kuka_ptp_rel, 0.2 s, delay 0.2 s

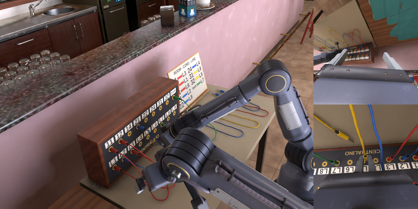R joints -50 39 -29 99 -60 21 75, 588 -20 85, 73 1 -69, -2 100 0, 12. L joints -21 -28 -17 91 -10 84 -32, 312 331 326, 53 -28 -80, 47 88 0, 110. Torso joints 323. Base. Camera 3 719 832, 53 -68 -51, -81 -57 -8

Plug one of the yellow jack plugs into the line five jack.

R: PTP_REL {A1 1.14, A2 -0.54, A3 0.42, A4 0.12, A5 0.00, A6 -0.67, A7 -1.42}
R: GRIP(0.0)
